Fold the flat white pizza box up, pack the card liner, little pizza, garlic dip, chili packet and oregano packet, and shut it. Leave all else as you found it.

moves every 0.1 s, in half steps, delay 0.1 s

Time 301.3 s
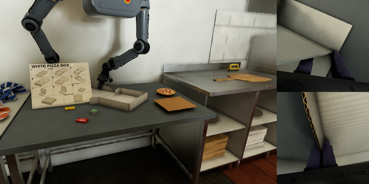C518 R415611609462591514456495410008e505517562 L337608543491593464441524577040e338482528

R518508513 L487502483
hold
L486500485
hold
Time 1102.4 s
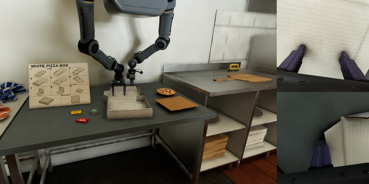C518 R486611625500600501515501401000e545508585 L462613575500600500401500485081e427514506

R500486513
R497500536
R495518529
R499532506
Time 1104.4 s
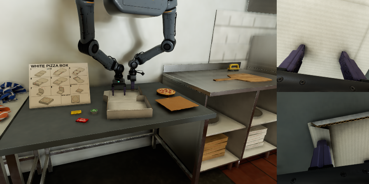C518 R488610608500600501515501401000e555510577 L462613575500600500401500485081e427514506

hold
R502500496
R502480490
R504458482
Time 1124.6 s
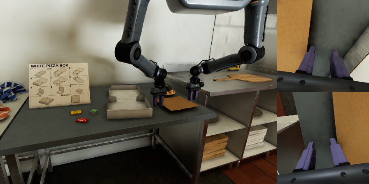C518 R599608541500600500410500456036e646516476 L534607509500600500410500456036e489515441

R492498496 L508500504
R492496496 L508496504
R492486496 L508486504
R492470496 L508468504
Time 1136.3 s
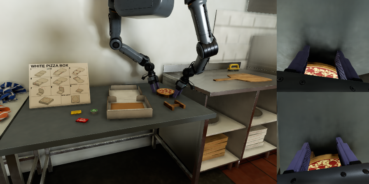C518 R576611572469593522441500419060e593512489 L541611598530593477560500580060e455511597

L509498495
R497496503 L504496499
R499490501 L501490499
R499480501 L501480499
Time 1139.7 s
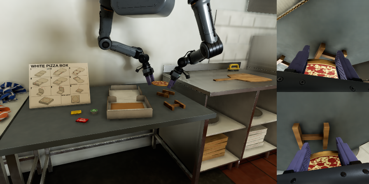C518 R563592571467593517454500411060e598511487 L529592589533593482547500588060e437509577

B499500501
B499499502
B498498505
B496498508
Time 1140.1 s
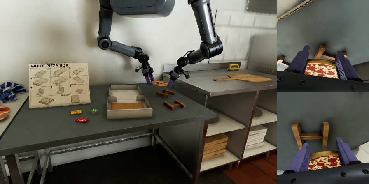C518 R563592571467593517454500411060e598511487 L528592589533593483546500589060e436509576

B495498510
B494498512
B493497513
B493496514
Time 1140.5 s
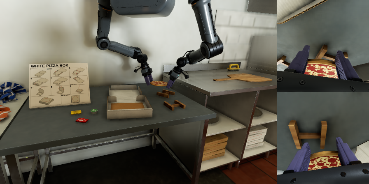C518 R561592571466593516457500410060e598511487 L526592588534593484543500590060e434509571

B493496516
B492496517
B492497516
B492497515
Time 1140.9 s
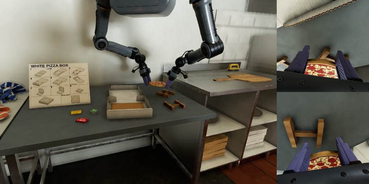C518 R558592570466593514462500408060e599511488 L522592585535593485539500592060e431509564

B492496515
B493496515
B494497513
B495498511
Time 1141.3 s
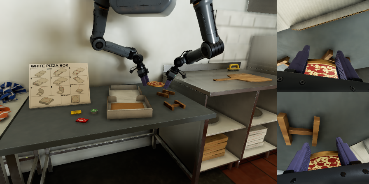C518 R554592568465593513466500406060e600511489 L518592581535593487535500594060e428509557

B496498508
B497499506
B498499504
hold
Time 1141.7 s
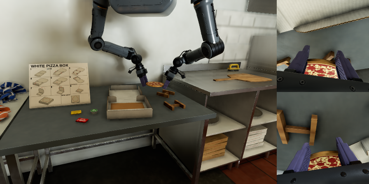C518 R553592567465593512468500405060e600511489 L516592580536593488532500595060e427509552

B499500502
B498499504
B497499506
B496498508
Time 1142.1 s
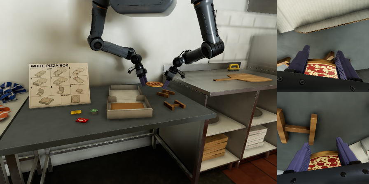C518 R552592567465593511469500405060e601511489 L515592579536593488531500595060e427509551

B495497511
B494497513
B493497514
B492497515
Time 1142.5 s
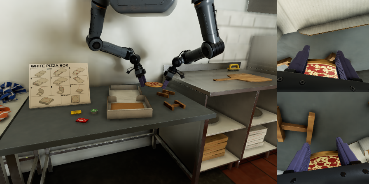C518 R550592566464593510472500404060e601511490 L513592577536593489528500596060e425509546

B492496516
B492496517
B492496517
B492496516
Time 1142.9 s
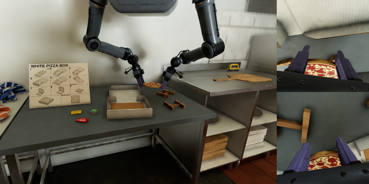C518 R547592564464593508477500403060e602511491 L509592573537593491523500597060e423509538

B493497514
B494497513
B495497511
B495498509
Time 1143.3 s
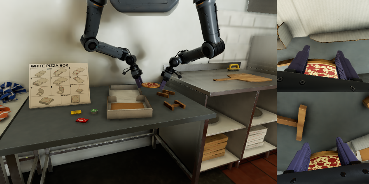C518 R544592563463593507482500402060e602511492 L506592570537593493519500598060e422509531

B496499507
B498499505
hold
B499500502
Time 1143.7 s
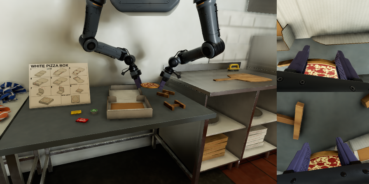C518 R543592562463593506484500401060e602511492 L504592568537593494517500599060e421509527

B498499503
B497499505
B496498508
B495498511
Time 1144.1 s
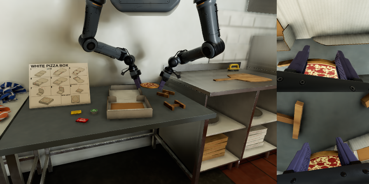C518 R542592561463593506485500401060e602511492 L504592568537593494516500599060e421509525

B494497513
B493497514
B493496515
B492496515
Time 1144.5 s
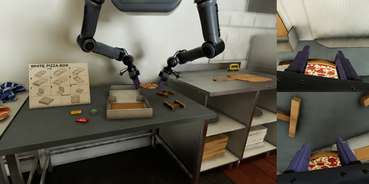C518 R540592560463593504488500401060e603511493 L502592565537593495512500599060e420509519

B492496516
B492496516
B493497516
B493497515
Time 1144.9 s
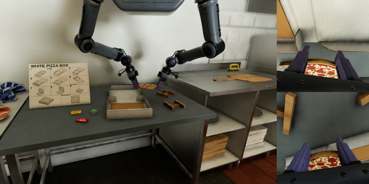C518 R537592558463593502494500400060e604511494 L499592560537593497507500600060e420509511

B493497513
B494497511
B496498510
B497499507
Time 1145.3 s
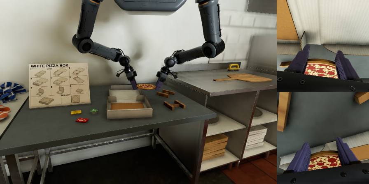C518 R535592555463593501498500400060e604511495 L496592556538593499503500600060e419509504

B498499505
hold
B499499501
B498499503
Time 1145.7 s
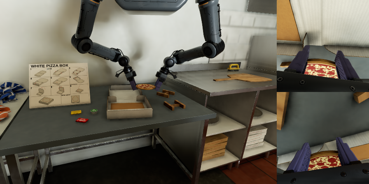C518 R534592555463593500499500400060e604511495 L495592555538593499501500600060e419509502

B497499506
L500500498 B496499508
B495498510
B494497512
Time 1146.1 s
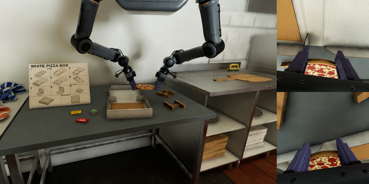C518 R533592554463593500501500400060e604511496 L494592554538593500500500600060e419509499

B493496514
B493496515
B492496516
B492497517
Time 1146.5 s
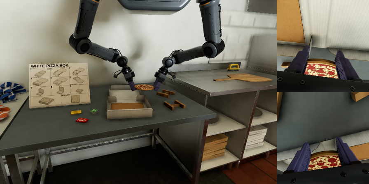C518 R531592552463593498505500400060e604511497 L493592550538593502495500600060e420509492

B492497517
B492496516
B493496514
B494497513
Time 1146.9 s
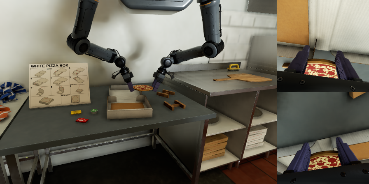C518 R529592549463593496510500401060e605511498 L490592545537593504490500600060e420509484

B494497512
B495498511
B496498508
B497499505
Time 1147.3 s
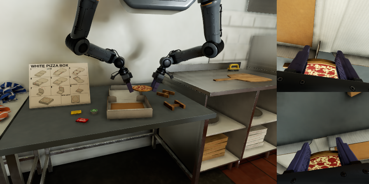C518 R527592547463593495514500401060e605511499 L489592542537593505486500599060e421509478

B498499503
hold
B499500502
B498499505
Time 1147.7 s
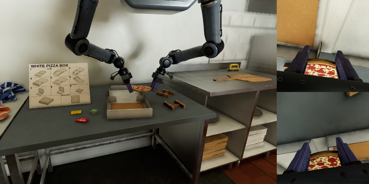C518 R527592546463593494515500401060e605511499 L488592541537593505485500599060e422509476

B497498508
B495498510
B494498511
B493497513
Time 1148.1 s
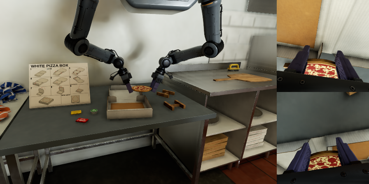C518 R526592546463593494517500402060e605511499 L488592539537593506483500599060e422509472

B493496515
B493496516
B492496516
B492497516
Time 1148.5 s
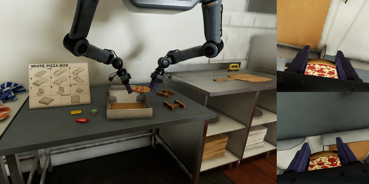C518 R524592543464593492522500402060e605511500 L486592534537593508479500598060e424509465

B492497516
B493496515
B493496514
B494497513
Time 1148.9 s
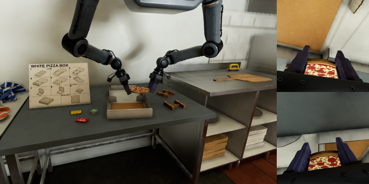C518 R522592540464593490527500404060e605511501 L484592529536593510474500597060e426509457

B495498511
B496498508
B497499506
B498499504
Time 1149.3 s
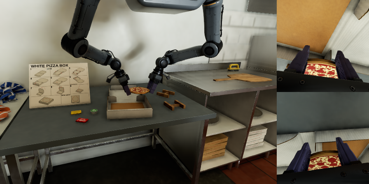C518 R521592538464593489530500405060e605511502 L484592526536593511471500596060e428509452

hold
B499500502
B497499506
B495498509
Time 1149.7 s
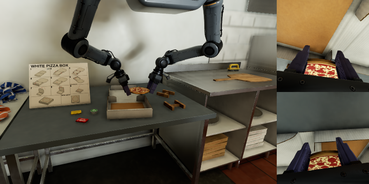C518 R521592537465593489531500405060e605511502 L484592525536593511470500595060e428509451

B494497512
B493497514
B493496515
B493496515
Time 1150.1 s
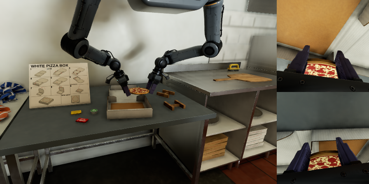C518 R519592535465593487534500406060e605511503 L483592522535593512466500594060e430509445

B493497514
B494497513
B495498510
B496499507
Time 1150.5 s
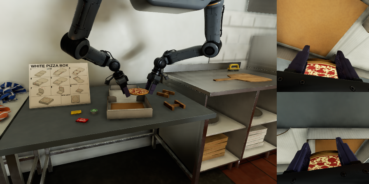C518 R518592532466593486538500407060e605511504 L482592518535593514463500593060e433509439

hold
hold
hold
hold
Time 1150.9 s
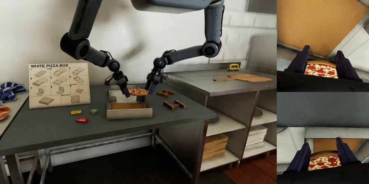C518 R518592531466593485539500408060e605511504 L482592516535593514461500592060e433509437

hold
R483504474 L483506474
R467510450 L466510449
R458512434 L456512434
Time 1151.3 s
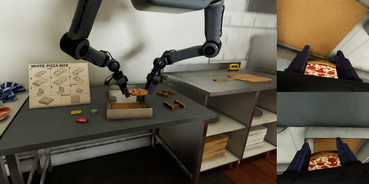C518 R517592531466593486539500408060e605511503 L482592516535593515461500592060e432509435

R460512439 L460512439
R464510442 L464512442
R464510442 L464510442
R472508456 L471508457
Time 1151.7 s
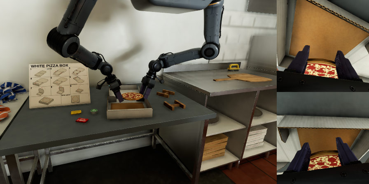C518 R508595516466593485539500408060e601514497 L472595500535593515461500592060e426505423

R484508476 L484508476
R496524492 L496526492
R499544497 L499546497
R500552500 L502552501
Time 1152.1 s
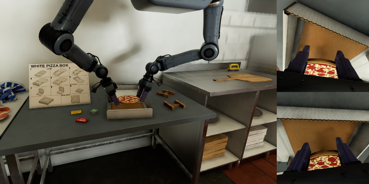C518 R504598509466593485539500408060e599515495 L467599494535593514461500592060e424503418

R500550500 L502548501
R500536500 L500536500
R498522499503500499500 L500524500499498502500
R499512502506500487500 L497512501496498513500
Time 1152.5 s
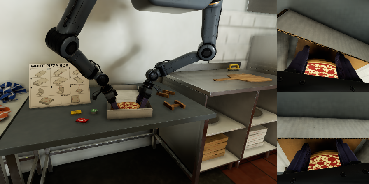C518 R504609509466593485539500408060e596515496 L467609494535593514461500592060e428506421

R502506501509500478500 L496506501490500524500
R504502501513500473500 L496504501487500529500
R504502501513500473500 L498502499487500527500
R504502501510502474500 L496502499490500524500
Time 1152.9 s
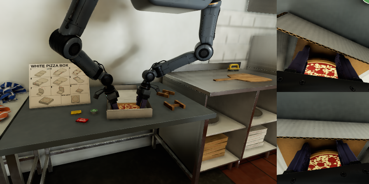C518 R504611510480598492539500408060e591516496 L466611494520598508461500592060e430507423

R504500501508502480500 L494502498492498520500
R509500505505500489500 L491500495494498513500
R515498507 L487498494
R513490504501500498500 L485488493
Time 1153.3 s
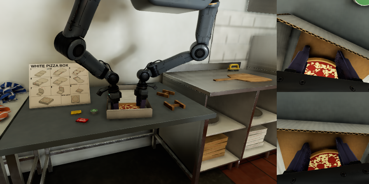C518 R505611510494600498539500408060e586516497 L466611493506600502461500592060e432509426

R510474503 L489472495
R507440504 L493442496
R507416504 L494420498500498500506
R511430504 L484442499500484500500
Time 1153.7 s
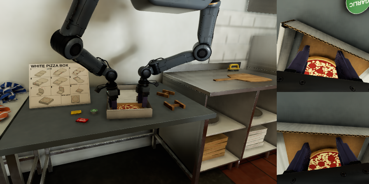C518 R508607511495600498539500408060e590516495 L463607492505600502461500592060e430507423

R519458506500502500500 L475478499497470501500
R531480510499512497500 L473496498497466501500
R540492513499524497500 L473498500498464499500
R543496511500532500500 L469496499498464499500
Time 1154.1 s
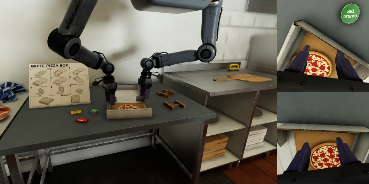C518 R512593513495600498535500406060e594517488 L458596492504600502444500583066e430506420

R544496514500536500500 L471496499497464501500
R543498516499538497500 L473496498499464502500
R544498514499538497500 L471496499499464502500
R542498513501538498500 L469498499497464501500
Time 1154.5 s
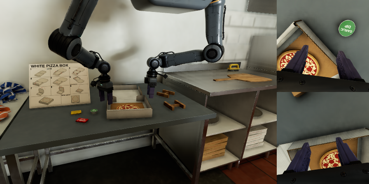C518 R522592516496600499509499400060e600516481 L452596492503600502423501564066e431507417

R544498514501538498500 L471498499498464499500
R544496514501538498500 L471496499500464500500
R544498514501536498500 L471496497499464502500
R544498514499536497500 L473496498497464501500
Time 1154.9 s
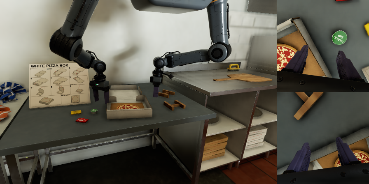C518 R530592518497600500483499401060e606515475 L446595491502600502410501543066e433508415

R543496516498538499500 L470496501497464501500
R542498513500538500500 L469498499497464501500
R544498512501536498500 L471500497499464502500
R546496514501536498500 L475506499499464502500
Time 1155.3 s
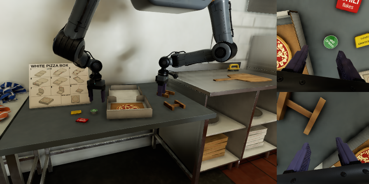C518 R541591522497600500452499412060e607513467 L438594491501600501401501513066e436509415

R542496513501536498500 L477514499497466501500
R542498513501538498500 L484522499498474499500
R544498514499538497500 L491526501500484500500
R544496514499536497500 L498528499
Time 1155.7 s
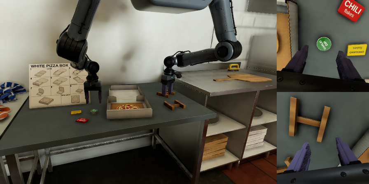C518 R550590524499600501432499426060e608512460 L434596491500600500401500490066e438510415

R542496513501536498500 L500526500
R544498514501536498500 L500516500
R542498513500534500500
R523498507500522500500
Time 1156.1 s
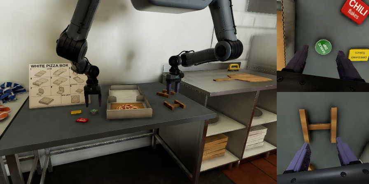C518 R560590527500600500414500449060e604511454 L433602491500600500401500485066e438510416

R506500502
hold
hold
hold
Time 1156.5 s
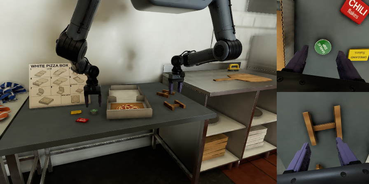C518 R564590528500600500408500461060e602511452 L433602491500600500401500485066e438510416

hold
L501500498
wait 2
L502498501
hold
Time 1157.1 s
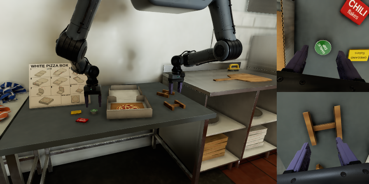C518 R564590528500600500408500461060e602511452 L433602490500600500401500485066e438510415

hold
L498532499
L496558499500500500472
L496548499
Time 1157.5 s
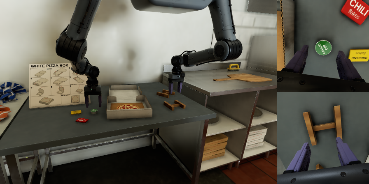C518 R564590528500600500408500461060e602511452 L433605491500600500401500485066e438510416

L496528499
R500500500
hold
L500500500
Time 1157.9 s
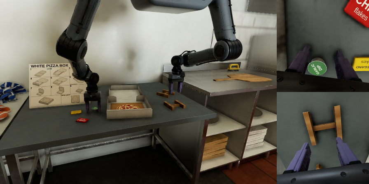C518 R564590528500600500408500461060e602511452 L433612490500600500401500485051e437510418

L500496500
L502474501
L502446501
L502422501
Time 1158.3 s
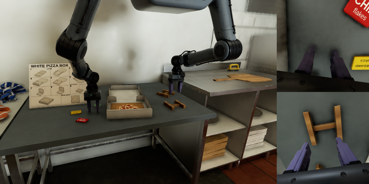C518 R564590529500600500408500461060e602511452 L433610490500600500401500485038e437510417

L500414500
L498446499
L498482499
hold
